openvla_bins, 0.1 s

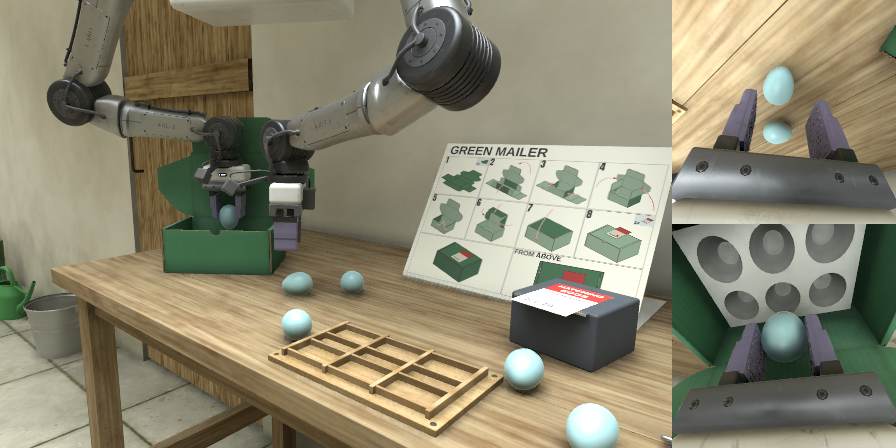R -238 -27 1121, 1 97 23, -100 -2 9, 42. L -85 28 896, -2 98 19, 2 -19 98, 52. Base. Camera 291, 0 -98 -18

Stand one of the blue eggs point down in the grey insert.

128 128 128 128 128 128 100 128 128 127 126 130 127 140 128 128 128
